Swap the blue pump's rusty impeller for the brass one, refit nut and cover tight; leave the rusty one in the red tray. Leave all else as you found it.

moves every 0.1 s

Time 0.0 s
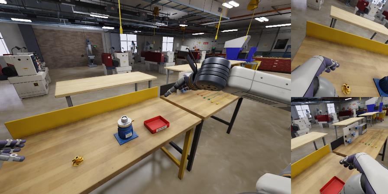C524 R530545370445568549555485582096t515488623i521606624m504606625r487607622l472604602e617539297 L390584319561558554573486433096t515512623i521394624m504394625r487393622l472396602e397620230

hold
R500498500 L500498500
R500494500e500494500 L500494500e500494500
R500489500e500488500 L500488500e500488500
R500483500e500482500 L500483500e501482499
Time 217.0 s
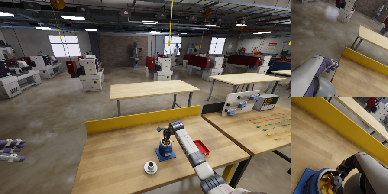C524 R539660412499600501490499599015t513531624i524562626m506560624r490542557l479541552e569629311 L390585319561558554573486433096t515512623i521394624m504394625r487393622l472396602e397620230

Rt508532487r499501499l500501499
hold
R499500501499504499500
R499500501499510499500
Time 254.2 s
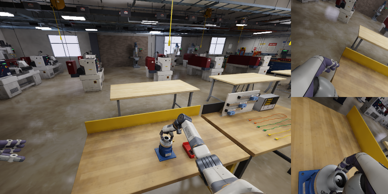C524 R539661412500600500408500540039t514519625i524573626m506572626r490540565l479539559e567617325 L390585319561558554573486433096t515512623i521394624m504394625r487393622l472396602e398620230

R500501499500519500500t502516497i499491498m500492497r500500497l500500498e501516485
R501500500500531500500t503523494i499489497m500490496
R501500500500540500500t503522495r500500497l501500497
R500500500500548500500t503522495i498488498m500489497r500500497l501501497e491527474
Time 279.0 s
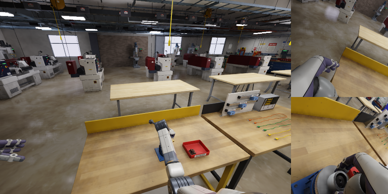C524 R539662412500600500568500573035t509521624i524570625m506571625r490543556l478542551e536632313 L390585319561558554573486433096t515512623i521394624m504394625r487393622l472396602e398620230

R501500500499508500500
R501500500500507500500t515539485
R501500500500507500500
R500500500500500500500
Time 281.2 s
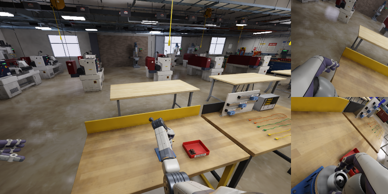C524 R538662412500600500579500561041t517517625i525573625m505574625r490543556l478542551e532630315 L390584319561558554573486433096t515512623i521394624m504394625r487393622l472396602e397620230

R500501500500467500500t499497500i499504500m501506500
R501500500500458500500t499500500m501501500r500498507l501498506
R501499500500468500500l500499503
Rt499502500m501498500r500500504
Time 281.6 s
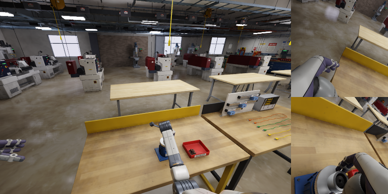C524 R539662412500600500543500590048t516515625i524578625m506578625r490540562l479539556e541635310 L390584319561558554573486433096t515512623i521394624m504394625r487393622l472396602e397620230

Rr500500502l500500502
Rr500500502
Rr500500502
Rl500500502
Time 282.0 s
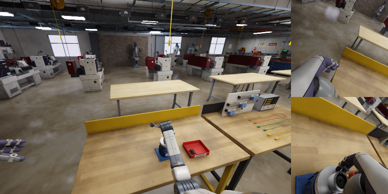C524 R539662412500600500541500591046t515516625i524578625m506577625r490540565l478539558e542635310 L390585319561558554573486433096t515512623i521394624m504394625r487393622l472396602e398620230

hold
R501500500
R501500500l501500501
hold
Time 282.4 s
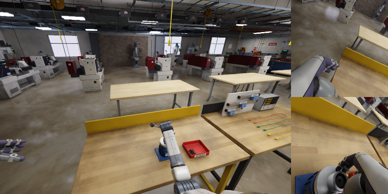C524 R539662412500600500542500591046t515516625i524578625m506577625r490541566l478539559e542635310 L390584319560558554573486433096t515512623i521394624m504394625r487393622l472396602e397620230

hold
hold
Rt500505500i500495500m500495500
hold
Rt500505500i500495500m500495500
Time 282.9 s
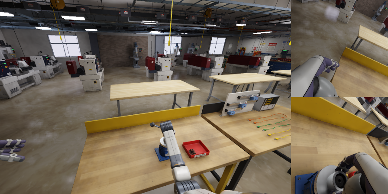C524 R539662412500600500542500591042t515518625i524575625m506575625r490541566l479539560e542635310 L390584319561558554573486433096t515512623i521394624m504394625r487393622l472396602e397620230

Rt500500499i500495500m500495500
Ri499500500m500495500
Rt501509498i499497499m500497499l500500499
Rt502525495i499491498m499492497r500500498l500500498
Rt503531492i499487497m499490496r500500497l500500497
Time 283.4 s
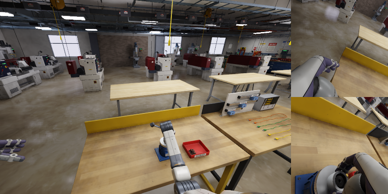C524 R539662412500600500542500591037t515520624i524572625m506571625r490541565l479539558e542635310 L390584319561558554573486433096t515512623i521394624m504394625r487393622l472396602e397620230

R500500500500501500500t502529492m500489496
R500500500500505500500t502529492i498486497m500488496r500500497l501500497
R500500501500511500500t503529491m500487495r500500497
R500500501500514500500t503531490i498485496m500486495l501501498
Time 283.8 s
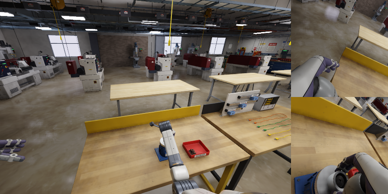C524 R539662412500600500548500588036t513520624i524571625m506571625r490540561l479539555e540634311 L390584319561558554573486433096t515512623i521394624m504394625r487393622l472396602e397620230

R500500500500514499500t506535488i498483495m499484494r500500497l500500498
R501500500500515499500t508537487i498482495m499483493l500500498
R501500500500515500500t510537487r500501497l500500498
R501499500500515500500l500501498
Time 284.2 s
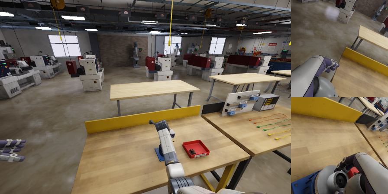C524 R539662412500600500566500575034t508522624i525570625m506571625r490541558l479540553e536633312 L390585319561558554573486433096t515512623i521394624m504394625r487393622l472396602e397620230

R501499500500514500500
R501500500500512500500t514537487r499501498l500501499
R500499500500509500500
R500499500500506500500t518537486i496484495r499501499l500501499
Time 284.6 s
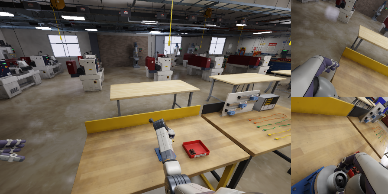C524 R539662412500600500575500566033t506522623i525569625m506571625r490542556l478541551e533631314 L390585319561558554573486433096t515512623i521394624m504394625r487393622l472396602e397620230

R500500500500506500500
R500499500500506500500t520537486r500501499
R500499501500506500500
R499499502500506500500t520537486i496482494r500501500
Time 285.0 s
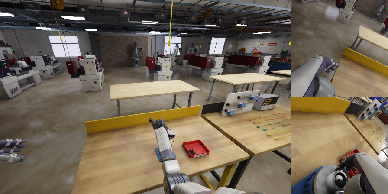C524 R539662411500600500579500561032t507522623i525570625m506569624r490543556l478542551e532630315 L390584319560558554573486433096t515512623i521394624m504394625r487393622l472396602e397620231

R499499502500506500500
R499499502500506500500
R499499502500506500500t522537485i496481494
R499499502500507500500
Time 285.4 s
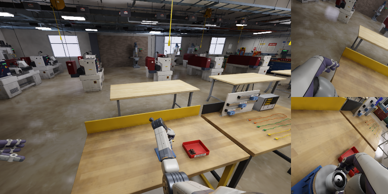C524 R539662411501600500583500556031t509522624i524571625m506566623r490543556l478542551e530629316 L390584319560558554573486433096t515512623i521394624m504394625r487393622l472396602e397620231

R499500501500498500500t522538485m500488496
hold
hold
hold
hold
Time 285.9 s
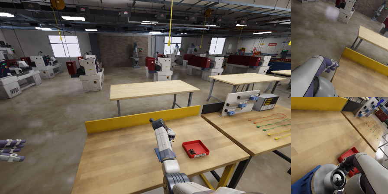C524 R540662411501600499581500559031t513522624i523571625m506565623r490543556l478542551e531630316 L390584319560558554573486433096t515512623i521394624m504394625r487393622l472396602e397620231

R494501508501505501500
R492501511501509501500
R492500511502511501500t506536487i498483496m500489496
R492500510501511501500
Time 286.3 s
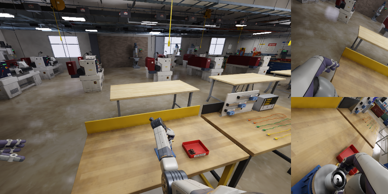C524 R539662412500600500586500551031t508523623i523571625m506566624r490543556l478542551e529628319 L390584320560558554573487433096t515512623i521394624m504394625r487393622l472396602e397620232

R493501509501511501500
R493500508501510501500
R494500507501506501500
hold
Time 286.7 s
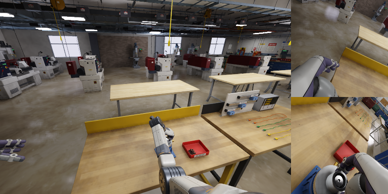C524 R539662412500600500592499540029t502524622i523570625m505567624r490543556l478542551e527626320 L390584319560558554573487433096t515512623i521394624m504394625r487393622l472396602e397620231

hold
R499502502500500500500
hold
R498502503
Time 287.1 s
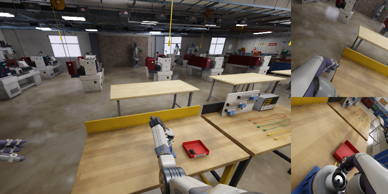C524 R539662412501600501592499539029t503524622i524569625m506567624r490543556l478542551e527626320 L390584319560558554573486433096t515512623i521394624m504394625r487393622l472396602e397620231

hold
R500501501500500500500
hold
hold
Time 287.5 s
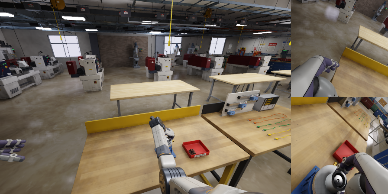C524 R540662411502600501592498539029t503524623i524569625m506567624r490543556l478542551e527626319 L390584319560558554573486433096t515512623i521394624m504394625r487393622l472396602e397620231

hold
R500501501500500500500
hold
R500501501t513534488m499488495
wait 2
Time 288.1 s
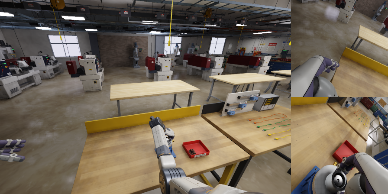C524 R540662411502600501592498539029t503524622i524570625m506567623r490543556l478542551e528626319 L390584319561558554573486433096t515512623i521394624m504394625r487393622l472396602e397620230

R497500505500499502500t507519496i499491498m500493498
R494500508t501502500i500499500m501499500
R494500508500497502500t501498500i500502500m501502500
R494500507500495501500t502497500i500504500m501504500
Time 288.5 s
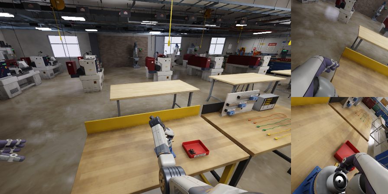C524 R538662413500600501591500541035t500521622i524571625m506570624r490543556l478542551e527625320 L390584319560558554573487433096t515512623i521394624m504394625r487393622l472396602e397620231

R495500505500488501500t506491500i500509500m500508500r500499502l500499501
R497500503500480500500t512493501m500509500r500497503l500498504
R499501500500469500500t513495501i500503500m500508500r500498506l501497504
R501500499500463500500t508500502m500502501r500500504l501499505
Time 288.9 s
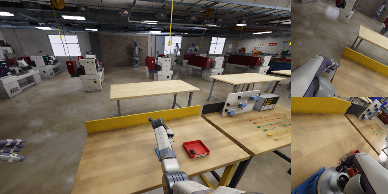C524 R538662413500600501574500567051t513513623i524578625m506580624r490540560l478539555e531629316 L390585319561558554573486433096t515512623i521394624m504394625r487393622l472396602e398620230

R501500499500469500500t503502501m500498501r500500503
R501500500500482500500t501503501r500500502l500500503
R499501500500493501500r500500502
Rr500500502l500500502
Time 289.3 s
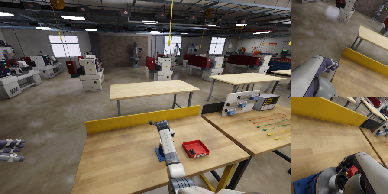C524 R538662413499600500557500582047t515515625i524577625m506578625r490541563l478539558e536633312 L390584319561558554573486433096t515512623i521394624m504394625r487393622l472396602e397620230

Rr500500502
Rr500500502l501500501
hold
Rt500505500i500495500m500495500r500499501
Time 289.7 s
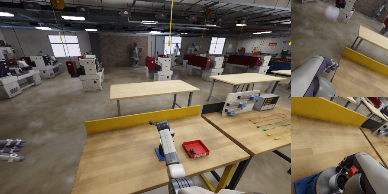C524 R538662413499600500557500582046t515516625i524577625m506577625r490541565l479539559e536633312 L390584319561558554573486433096t515512623i521394624m504394625r487393622l472396602e397620230

hold
Rt500500499i500495500m500495500
Rt500499500i500495500m500495500
Ri500495500m500499500
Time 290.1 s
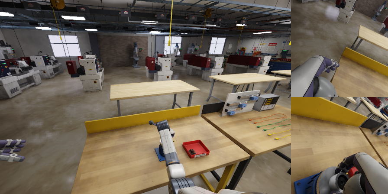C524 R538662413499600501557500582040t515516624i524570625m506572626r490540566l479539559e536633312 L390585319561558554573486433096t515512623i521394624m504394625r487393622l472396602e397620230

Ri500495500
R500500500i500495500
Ri500498500
Rt501513498i499496499m500494498r500501499l500500499
Rt501521496i499492498m500490497r500500497l500500497
R500500500500503500500l501500497
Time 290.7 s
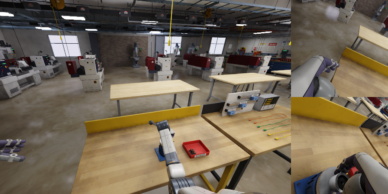C524 R538662413499600500557500582036t515518624i524567625m506572625r490540565l479539558e536633312 L390585319561558554573486433096t515512623i521394624m504394625r487393622l472396602e397620230

R500500500500508500500t501522495i499490497m500490497r500500497
R500500500500512500500t502525494i498489497m499488496r500500497l501501498
R501499500500513500500t503529492i498487496m499486495l500500498
R501499500500514500500t505532490i497486495m499484494r500500497l500500498
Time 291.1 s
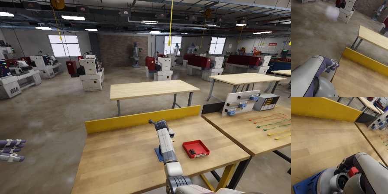C524 R538662413499600501567500574034t513520624i524565625m506572625r490540561l479540555e534632313 L390585319561558554573486433096t515512623i521394624m504394625r487393622l472396602e397620230

R501499499500514499500t507535488i497485494m499482493r500500497l500500498
R502499499500514500500t509537487i497484494m499481492l500501498
R502499498499514500500r500501498l500501498
R503499498499513500500t510535488r500501498
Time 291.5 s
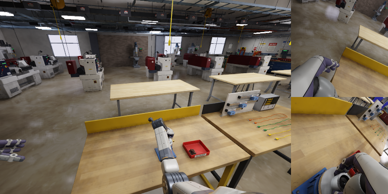C525 R537662413499600501579500561032t510521624i524564624m506572625r490540558l479540553e530629315 L390585319561558554573486433096t515512623i521394624m504394625r487393622l472396602e398620230

R503499497500510499500
R503499497500507500500t512535488m499479492r500501499l500501499
R503499496500506500500
R503499496499506500500t514535488i497486495r499501499
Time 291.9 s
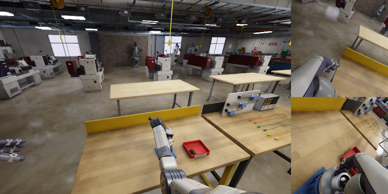C525 R537662413499600501584500554031t509522624i524563624m507573625r490541557l478541551e529627317 L390585319561559554573486433096t515512623i521394624m504394625r487393622l472396602e398620230

R503499496499507499500
R501499498500500500500t515535488m498478492r499501499
Rt503532488i497482494m498473490r500502499
Rt493523491m499476492
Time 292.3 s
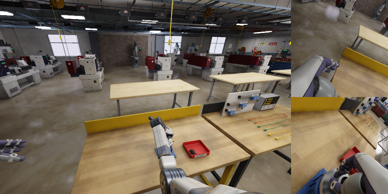C525 R537662414499600502585500553003t528545618i523557623m505568624r490542556l478541551e528627316 L390585319561559554573486433096t515512623i521394624m504394625r487393622l472396602e397620229

R499498493t492514494i498487496
Rt492515494i498487496m502478492
Rt492516493i498487495m501477491
R501499487499504501500t492517492i498486494m500476490e503504496
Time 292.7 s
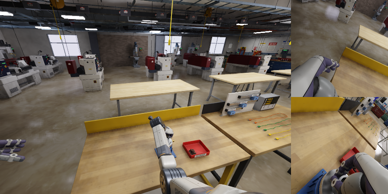C525 R537662414500600502585499553001t528546618i523555624m506568626r490543556l478541551e528626317 L390585319561559554573486433096t515512623i521394624m504394625r487393622l472396602e397620229

R503499480498509501500i497485494m499475490e506505496
R504500478497514501500e504503498
R503501479497516501500t492513493i497483493m500473489
R502502479497516501500
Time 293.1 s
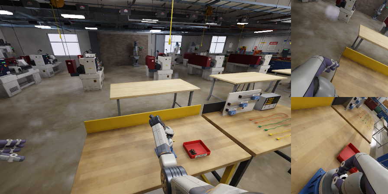C525 R538661411500600502591500542000t527551617i523556625m507569627r490543556l478541551e529625317 L390585318561559554573486433096t515512623i521394624m504394625r487393622l472396602e398620227

R502502479498516501500t492515492i495482492m496471487
R501502482498513500500t490516492m493470487
R501502482497510500500i493481492
R502502477496508500500i497480491
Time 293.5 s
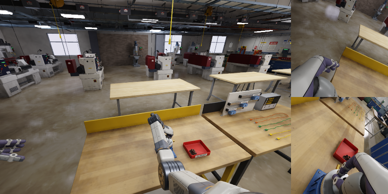C525 R539661412500600503597499525000t526550618i519554625m505567628r490543556l478541551e527621319 L390585318561559553573485433096t515512623i521394624m504394625r487393622l472396602e398620226

R501501473496508501500t494516491
R498491491502498500500t493516491
Rt488517491i492482492m503475488
R492494500502496500500i490484493
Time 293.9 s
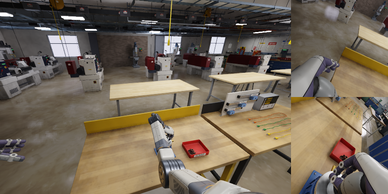C524 R539660414501600504597498525000t534549618i528552625m502560626r490543556l478541551e526621324 L389584319560559554573487433096t515512623i521394624m504394625r487393622l472396602e396620230

Rt487519491i492483493
Ri492482492m501477488
R490494497t488519490i493481491
R487487492498499501500t491516491i497479490
